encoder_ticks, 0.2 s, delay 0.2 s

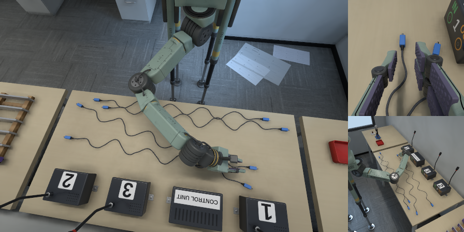R joints 41 78 -79 91 -65 61 -47, 784 228 834, 2 81 -59, 100 -2 0, 26. Torso joints 566. Base. Camera 867 -8 1495, -37 -7 -93, -13 99 -2
2519,2934,1153,3086,1312,2747,1508,26,566,0,0,2048

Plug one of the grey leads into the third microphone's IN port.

2516,2928,1149,3076,1310,2746,1498,26,566,0,0,2048
